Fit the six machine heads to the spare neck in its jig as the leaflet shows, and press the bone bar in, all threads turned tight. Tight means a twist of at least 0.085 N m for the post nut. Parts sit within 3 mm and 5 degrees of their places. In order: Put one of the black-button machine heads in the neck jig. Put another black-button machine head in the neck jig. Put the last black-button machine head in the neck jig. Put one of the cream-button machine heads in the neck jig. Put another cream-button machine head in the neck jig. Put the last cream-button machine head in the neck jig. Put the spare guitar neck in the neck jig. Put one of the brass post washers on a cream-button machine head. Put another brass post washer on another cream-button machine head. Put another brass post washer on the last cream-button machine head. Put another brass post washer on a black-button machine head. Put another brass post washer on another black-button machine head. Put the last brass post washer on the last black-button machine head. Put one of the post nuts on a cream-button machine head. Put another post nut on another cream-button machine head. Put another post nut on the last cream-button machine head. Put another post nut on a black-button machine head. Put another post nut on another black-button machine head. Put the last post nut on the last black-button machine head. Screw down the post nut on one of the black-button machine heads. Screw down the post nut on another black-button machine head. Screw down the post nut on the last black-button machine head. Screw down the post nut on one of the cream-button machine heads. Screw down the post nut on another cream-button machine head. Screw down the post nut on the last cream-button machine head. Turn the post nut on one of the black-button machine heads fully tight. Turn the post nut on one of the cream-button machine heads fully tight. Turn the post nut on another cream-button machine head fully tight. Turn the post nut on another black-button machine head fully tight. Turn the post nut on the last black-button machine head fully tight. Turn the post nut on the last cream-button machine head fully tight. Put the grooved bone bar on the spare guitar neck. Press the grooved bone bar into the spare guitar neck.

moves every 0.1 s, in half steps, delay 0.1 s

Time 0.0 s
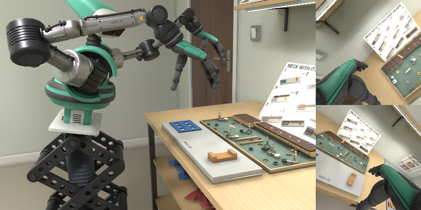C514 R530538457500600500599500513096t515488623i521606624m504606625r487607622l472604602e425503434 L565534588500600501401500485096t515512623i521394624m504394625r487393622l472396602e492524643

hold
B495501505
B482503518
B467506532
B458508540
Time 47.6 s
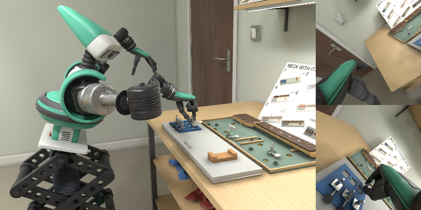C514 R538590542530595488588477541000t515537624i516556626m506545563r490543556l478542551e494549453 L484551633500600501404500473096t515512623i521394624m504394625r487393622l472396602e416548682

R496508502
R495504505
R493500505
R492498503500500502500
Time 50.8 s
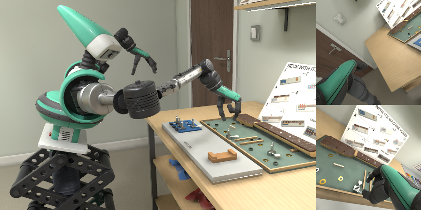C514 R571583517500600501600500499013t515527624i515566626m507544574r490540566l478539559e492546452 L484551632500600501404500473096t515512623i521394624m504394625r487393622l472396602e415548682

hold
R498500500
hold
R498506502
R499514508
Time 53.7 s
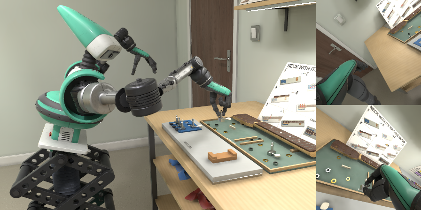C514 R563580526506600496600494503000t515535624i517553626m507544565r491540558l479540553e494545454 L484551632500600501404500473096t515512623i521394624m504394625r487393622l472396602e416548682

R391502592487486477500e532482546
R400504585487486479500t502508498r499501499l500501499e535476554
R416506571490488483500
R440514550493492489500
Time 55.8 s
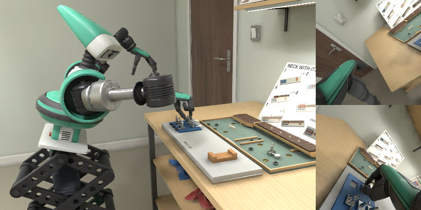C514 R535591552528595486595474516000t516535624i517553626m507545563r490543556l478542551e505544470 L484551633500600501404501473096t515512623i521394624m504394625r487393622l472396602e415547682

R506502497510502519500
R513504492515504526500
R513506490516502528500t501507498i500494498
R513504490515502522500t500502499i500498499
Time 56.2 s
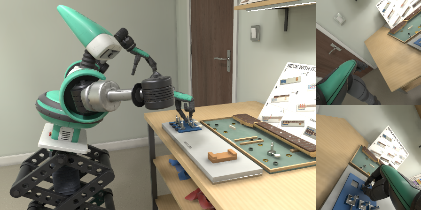C514 R536592552515599493598486512000t516535624i517553626m507545563r490543556l478542551e503546465 L484551633500600501404500473096t515512623i521394624m504394625r487393622l472396602e415547682

R511502495510500517500t500499500i500501500
R506502497t500498500
Rt500498500i500502500
Rt500498500i500502500
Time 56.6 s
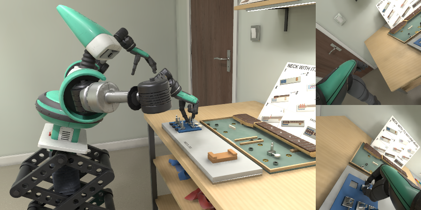C514 R537593551505600499599495512002t516533624i517555626m507545563r490543556l478542551e501547463 L484551633500600501404500473096t515512623i521394624m504394625r487393622l472396602e415547682

Rt500495500i499507500m500500502r500499501l500499501
Rt500496500i499508500r500498504l500500503
Rt500499500m500499507l500499504
Rt499502500i499503500m500499504r500498504l501498506
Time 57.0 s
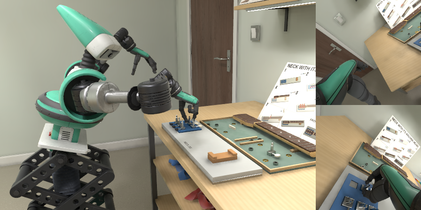C514 R537593551505600499599495512009t516529624i516560626m507545564r490542558l478542552e501547463 L484551633500600501404500473096t515512623i521394624m504394625r487393622l472396602e415547682

R500490500m500498505r500499505
R500476500m500499504l500499502
R503460496500502500500t500497500i499503500r500501503l500500502
R509448489500504500500r500500502
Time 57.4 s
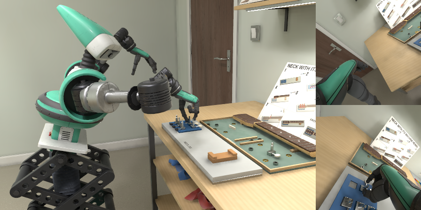C514 R537590551505600499599495512008t515530624i515564626m507542571r490540564l478540558e501546463 L484551632500600501404500473096t515512623i521394624m504394625r487393622l472396602e415547682

R523450471500510500500m499501502e488480485
R542470448500518502500l501499501e480488472
R561488424500528502500
R577496406502534502500
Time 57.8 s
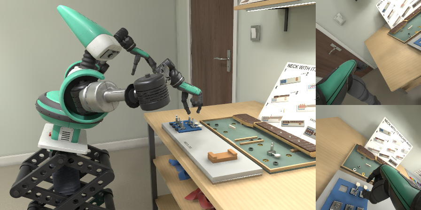C514 R541583545505600499600495505013t515527624i515566626m506543573r490540566l478539559e499543461 L484551633500600501404500473096t515512623i521394624m504394625r487393622l472396602e415548682

R584500395500536502500
R587500392500538502500
R588500394500538500500e483502480
R586500395500538500500
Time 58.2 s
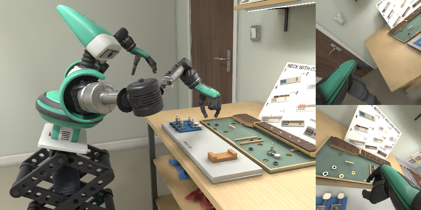C514 R557582525502600499598497481013t515527624i515567626m506543574r490540566l479539560e494546454 L484551632500600501404500473096t515512623i521394624m504394625r487393622l472396602e415547682

R585500393500538500500
R585500393502538500500
R587502392502538500500
R588500394500538500500e516498518
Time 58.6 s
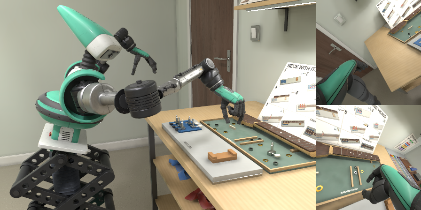C514 R576583501501600500588499453013t515527624i515567626m506543574r490540566l479539560e494547453 L484551632500600501404500473096t515512623i521394624m504394625r487393622l472396602e415548682

R582500401500536500500e521494526
R575500410500534498500e526496531
R560498428500528498500e524494531
R540500451500518498500
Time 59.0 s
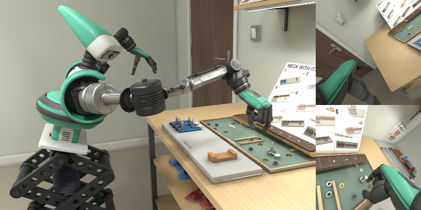C514 R590583483500600501576501435013t515527624i515567626m506543574r490540566l479539560e497546457 L484551633500600501404500473096t515512623i521394624m504394625r487393622l472396602e416548682

R525496475500510498500
R511498491
hold
hold
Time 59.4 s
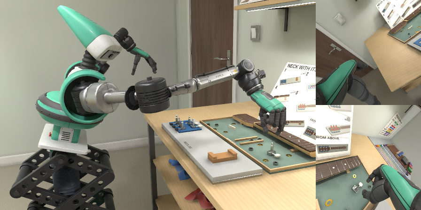C514 R596583476500600501570501428013t515527624i515567626m506543574r490540566l479539560e500546461 L484551632500600501404500473096t515512623i521394624m504394625r487393622l472396602e416548682

hold
hold
R502506504
R505516507
R509532509
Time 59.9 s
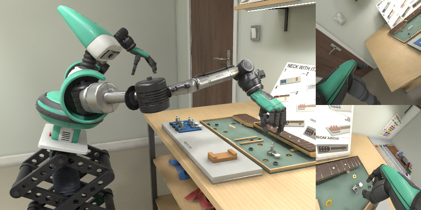C514 R596583476500600501570500428013t515527624i515567626m506543574r490540566l479539560e500546461 L484551632500600501404500473096t515512623i521394624m504394625r487393622l472396602e416548682

R509544509
R507550505
R502550502t500503500i500496500
R500538500t500505500i501494500
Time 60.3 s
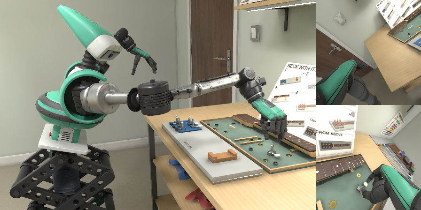C514 R598593478500600501570500428013t515527624i515566626m506543574r490540566l479539560e501549462 L484551633500600501404500473096t515512623i521394624m504394625r487393622l472396602e416548682

R500524500t500505500i501493500
R500510500t500505500i501493500
Rt500504500i500494500
Rt500504500i501493500
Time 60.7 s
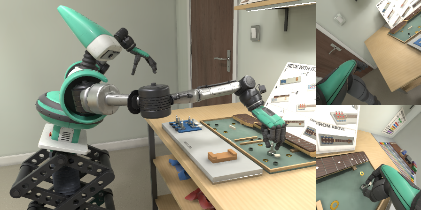C514 R598597478500600501570500428003t515533624i516558626m506543574r490540566l479539560e501551462 L484551633500600501404500473096t515512623i521394624m504394625r487393622l472396602e416548682

Rt500505500i501493499
Rt500501500i501496499
Rt501505498i501493497m500500499l500500499
Rt501510496i501490496m500500497r500500497l500500497
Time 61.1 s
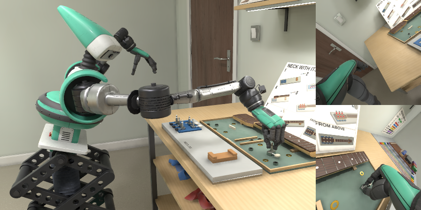C514 R598597478500600501570500428000t515534625i516555626m506543574r490540566l479539560e501551462 L484551632500600501404500473096t515512623i521394624m504394625r487393622l472396602e416548682

R500498500i501491497l501500497
R500496500m500500497r500500497
R500488500i502491497m500500497r500500497l501501497
R498474500i502490497m500500497
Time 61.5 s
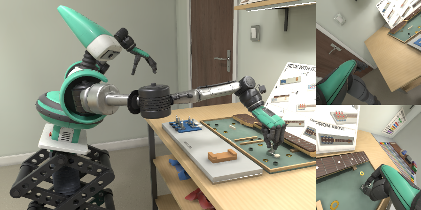C514 R598597478500600501570500428000t515536624i516555626m506544570r490540563l479539557e501551462 L484551632500600501404500473096t515512623i521394624m504394625r487393622l472396602e416548682

R496450502500498500500m500500497r500500497l500500498
R493422509500496500500t501508498m501500497r500500497l500500498e496470500
R479416525498490500500t501506499i500493498m501500497e489466493
R462434547494480501500t501504499i500495498m500501498r499501499l500501499
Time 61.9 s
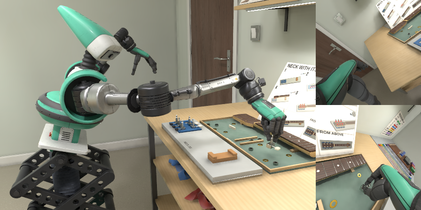C514 R598588478501600501571500429000t515536624i517554626m506544567r491540559l479539554e501548462 L484551632500600501404500473096t515512623i521394624m504394625r487393622l472396602e416548682

R440464572490468501500m500501500r499502500l500501500
R425486594490458501500t502506499i501494498m500500502l500501501
R415496607488452500500t502507498i501493498m500500501
R409500612488450500500t501508498i501492498r500501500e483496480
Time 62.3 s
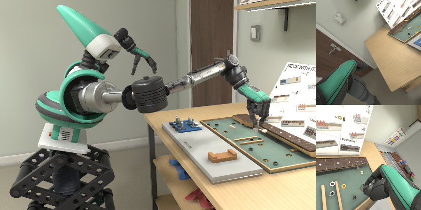C514 R587579491501600495583496445000t515535624i516555626m507544566r490541559l479541553e497545458 L484551632500600501404500473096t515512623i521394624m504394625r487393622l472396602e415548682

R407500612488450500500i501491497m500500499r500501499l500500499e488492487
R407500612490450497500t501509497i502490496m500500498r500501498e496492497
R407502612490448497500m500500497l500501498
R405504613490448497500m500501498r500501498
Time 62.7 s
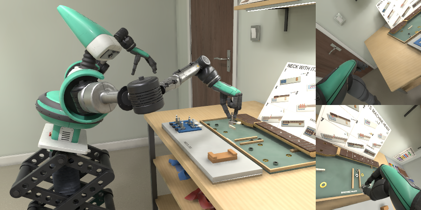C514 R568579516508599487598490480000t515536624i516554626m507544565r490542558l478541553e495544455 L484551633500600501404500473096t515512623i521394624m504394625r487393622l472396602e415548682

R407502612489450495500i501491497
R407502612491450493500e520490528
R407502610491450493500e523484535
R407502608493450493500e525486539
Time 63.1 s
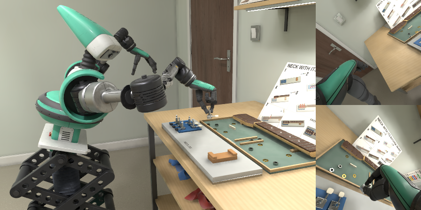C514 R552579536516597483598486511000t515536624i516554626m507545563r490543556l478542552e498543459 L484551632500600501404500473096t515512623i521394624m504394625r487393622l472396602e415548682

R416500599495454493500e524484543
R428504584495460495500
R449514561497472494500
R470538536500484498500t501508498i501492497
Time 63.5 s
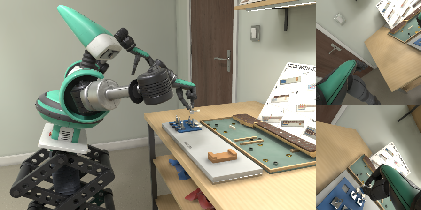C514 R535579557527595485588482545000t515536624i516554626m507545563r490543556l478542552e503540469 L484551633500600501404501473096t515512623i521394624m504394625r487393622l472396602e415547682

R488546516500492500500t501507498
R497540504t501504499i501495499m500499501r500499501l501499501
R498526500m500499503r500499502l501499502
Rr500499503
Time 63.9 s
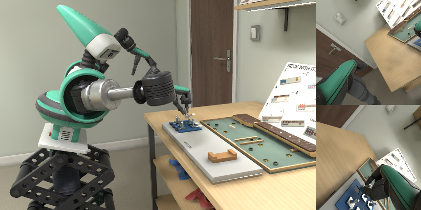C514 R533587561529595486585482549000t516536624i516554626m507545564r490543556l478542552e505543470 L484551633500600501404500473096t515512623i521394624m504394625r487393622l472396602e415547682

Rm500500503l500499502
hold
hold
R502508502496470500500
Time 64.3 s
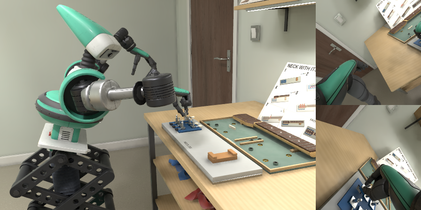C514 R532588561529595486585481549000t516535624i516554626m507544567r490542559l478540554e505544470 L484551633500600501404500473096t515512623i521394624m504394625r487393622l472396602e415547682

R504514503490444501500e476510453
R504516500492452501500e477504461
R500512500t500506499i501494498r500500501e490502483
R496504502t500507498i501493497r499500500e498502498
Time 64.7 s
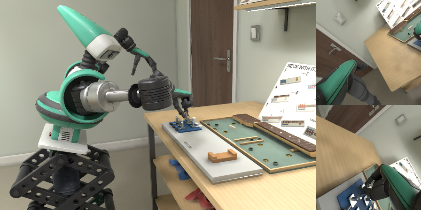C514 R533591561531595489570485569000t516535624i516554626m507544568r490542559l478540554e502545464 L484551632500600501404500473096t515512623i521394624m504394625r487393622l472396602e416548682

R492504503t500505498i500495498
R493502505
R495500505500500502500
R500500500505500509500r501500501
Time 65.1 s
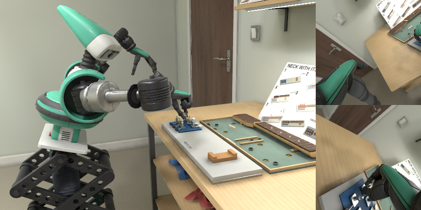C514 R532592562531595490569485571000t516535624i516554626m507544568r489541560l478540554e502545464 L484551633500600501404500473096t515512623i521394624m504394625r487393622l472396602e415548682

R505500495510502519500
R511504493515502526500
R513506492516502528500t500503499i500496499
R513504492513502523500t500501500i500499500
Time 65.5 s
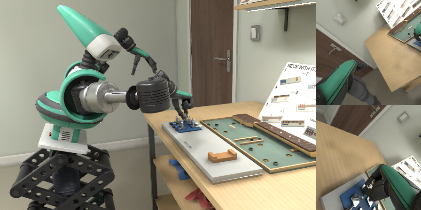C514 R533593562518598497571489569000t515536624i516554626m507544568r490541561l478540554e499547460 L484551632500600501404500473096t515512623i521394624m504394625r487393622l472396602e415548682

R511502493510502517500t500499500i500501500
Rt500498500i500502500
Rt500498500i500502500
Rt500498500i500503500
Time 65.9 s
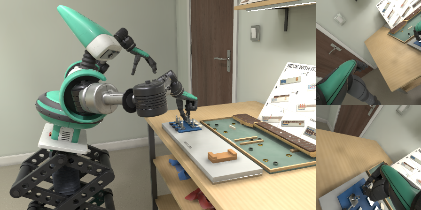C514 R534593561508600503573492568001t516534624i516555626m507544568r490541561l478540554e498548458 L484551633500600501404500473096t515512623i521394624m504394625r487393622l472396602e415548682

Rt500495500i499507500m500500501l500500501
Rt500495500i499507499m500500502r500500502l500500502
Rt500497500r500498503l500500503
Rt500501500m500500502r500498503l500500502
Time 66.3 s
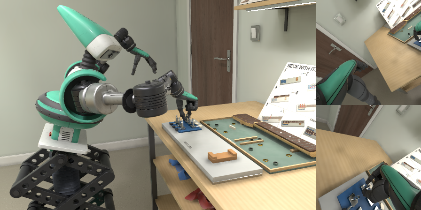C514 R534593561508600503573492568008t515529624i516561626m507544569r490541561l478540555e498548458 L484551633500600501404500473096t515512623i521394624m504394625r487393622l472396602e415548682

R500492500m500500502r500499503l500500502
R500478500m500500502
R503452496500502500500t500494500i500507500m499500502r500501502l501499502
R509422489500508502500t500488500i500512500e494466499
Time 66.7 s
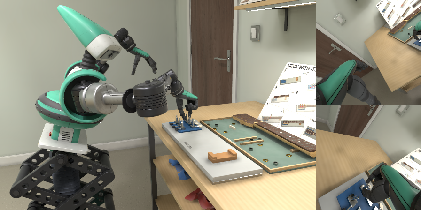C514 R534591561508600503573492568009t515530624i515563625m507544571r490540565l478540558e498548458 L484551633500600501404500473096t515512623i521394624m504394625r487393622l472396602e415548682

R525410471499520504500t500483500i500516500m500500502e492462497
R544418448499536506500t500485500i500515500
R558448428499548508500
R568470419499556508500m500499501
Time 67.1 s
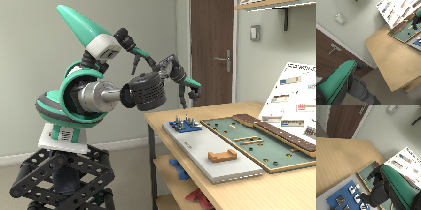C514 R540575553506600502584494554036t515512624i515582625m506544574r490540566l479539559e496541457 L484551633500600501404500473096t515512623i521394624m504394625r487393622l472396602e415548682

R560490428499550508500
R544498448499536506500
R525500471498520502500
R511500489498510500500
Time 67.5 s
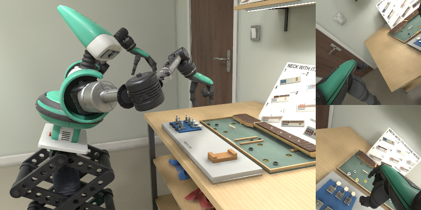C514 R550572540501600501596499527039t515510624i515584625m506543574r490540566l479539559e495541456 L484551632500600501404500473096t515512623i521394624m504394625r487393622l472396602e415548682

R502500498
hold
hold
Rt500499500i500501500
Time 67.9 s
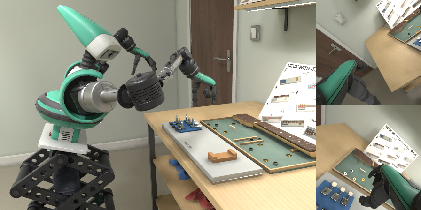C514 R551572540501600501597499524039t515510624i515584625m506543574r490540566l479539559e495541456 L484551633500600501404500473096t515512623i521394624m504394625r487393622l472396602e415548682

Rt500495501i501507501m499501511
Rt500487501i505514501m498515535
Rt500482499i506515500m499537547
Rt500484498i506513498m501557537
Ri504508498m502542517
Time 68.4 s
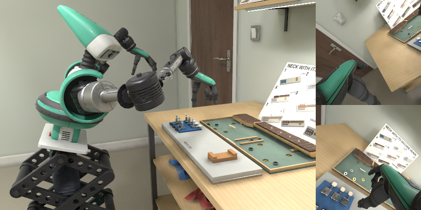C514 R551572540501600500597499525074t515494625i521599626m504567618r490540566l479539559e495541456 L484551633500600501404500473096t515512623i521394624m504394625r487393622l472396602e415548682

Rm501527502
Rm500512499
Rm500507499
R506500497t500505501i500490501m500493499
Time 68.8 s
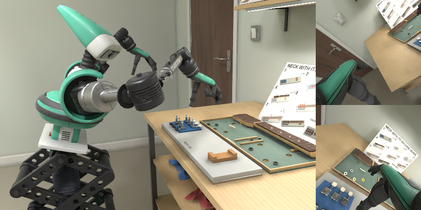C514 R551572540501600500597499525096t515488623i524606624m506605626r490540566l479539559e495541456 L484551633500600501404500473096t515512623i521394624m504394625r487393622l472396602e415548682

R517498494t500511501i500485501m500489499
R541498489t500514501i500486501m500488500
R566498482t500513500i500488500m500488500e507496509
R594502474t500511500i500495500m500489500e512494517
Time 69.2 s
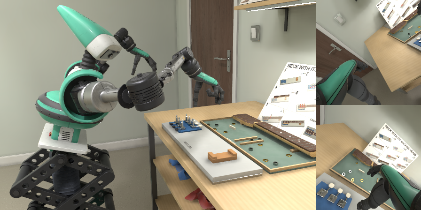C514 R555572538501600500597499525080t515498624i523591625m506595625r490540566l479539559e495542456 L484551632500600501404500473096t515512623i521394624m504394625r487393622l472396602e415548682

R613504468t500506500i500496500m500495500
R623510464
R627518464t500506500i500496500m500498500r500500499l500500499
R627528464t500501500i500499500m500499500r499500500l500501500
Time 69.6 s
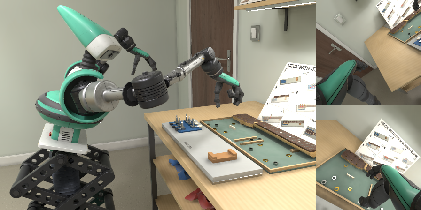C514 R575573532500600500597500525063t515508624i523585625m506586625r490540566l479539559e499541461 L484551633500600501404501473096t515512623i521394624m504394625r487393622l472396602e415548682

R627536464t500505500i500498500m500496500r500500499l500500499
R621538465t500499500i500501500m500499500r500500501l500500501
R609536470e534512578
R586526477
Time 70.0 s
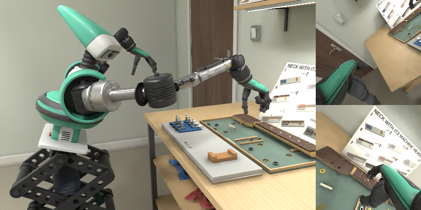C514 R600580525499600501597501525056t515512624i523583625m506583625r490540565l479539559e507545473 L484551632500600501404501473096t515512623i521394624m504394625r487393622l472396602e415548682

R557516485
R531510490
hold
hold
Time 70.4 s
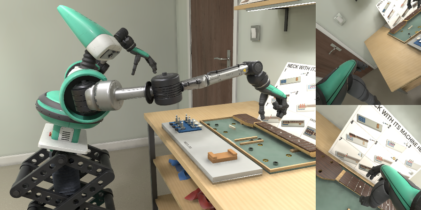C514 R613584521500600501597500525058t515510624i523584625m506584625r490540566l478539560e511546486 L484551633500600501404500473096t515512623i521394624m504394625r487393622l472396602e415548682

hold
R500498500
hold
hold
R500504500
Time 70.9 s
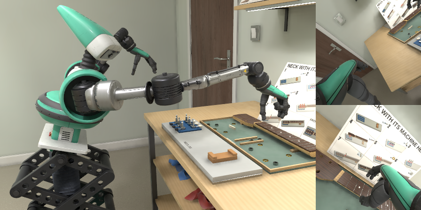C514 R613584521501600501597499525058t515510624i523584625m506584625r490540566l478539560e511546486 L484551633500600501404500473096t515512623i521394624m504394625r487393622l472396602e415548682

R502512500
R502528500
R502540500
R502546500
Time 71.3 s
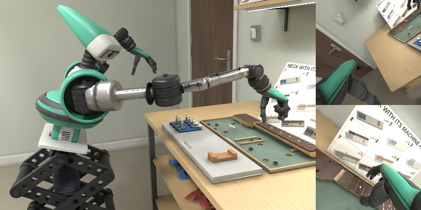C514 R614589521501600501597499525059t515510624i523584625m506584625r490540566l478539560e511549486 L484551633500600501404500473096t515512623i521394624m504394625r487393622l472396602e415548682

R502544500t500503500i500497500m500497500
R500534500t500505500i500495500m500495500
R498522500
Rt500504500i500495500m500495500
